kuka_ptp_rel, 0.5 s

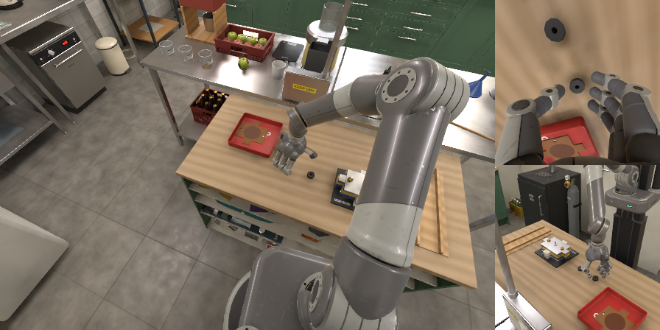R joints 9 51 31 102 -52 45 -117, 588 141 910, 0 -1 -100, -87 50 0, 45, tips 0 -35 176, 30 32 178, 0 33 178, -30 32 178. Torso joints 873. Base. Camera 7 175 1730, 53 14 -83, 26 -97 0

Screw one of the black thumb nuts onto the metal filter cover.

PTP_REL {A1 -1.16, A2 2.68, A3 -1.50, A4 -1.16, A5 -0.81, A6 -1.96, A7 1.84}
GRIP(45.1)
